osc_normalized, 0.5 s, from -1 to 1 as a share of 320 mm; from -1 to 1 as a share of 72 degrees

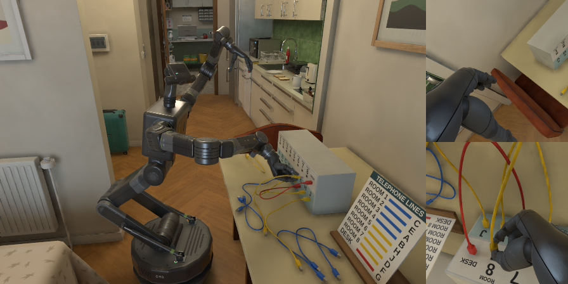R 679 -287 925, 90 -44 -4, -5 -2 -100, 0, tips 9 39 123, 17 58 125, 7 45 63, -10 43 56, -22 42 51. L 400 299 1265, 0 0 -100, -100 0 0, 96, tips 15 12 123, 21 -106 124, 4 -106 125, -13 -107 122, -28 -104 102. Base. Camera 503 -1387 1557, -14 90 -40, 99 15 -2

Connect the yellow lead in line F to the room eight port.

[0.005, -0.001, 0.001, 0.000, 0.000, 0.000, 1.00, 0.000, 0.000, 0.000, 0.000, 0.000, 0.000, 0.000, 0.000, 0.000, 0.000, 0.000, 0.000, 0.000, 0.000, 0.000, -0.003, -0.001, 0.001, 0.000, 0.000, 0.000, -1.00, 0.000, 0.000, 0.000, 0.000, 0.000, 0.000, 0.000, 0.000, 0.000, 0.000, 0.000, 0.000, 0.000, 0.000, 0.000, 0.000, 0.000, 0.000]
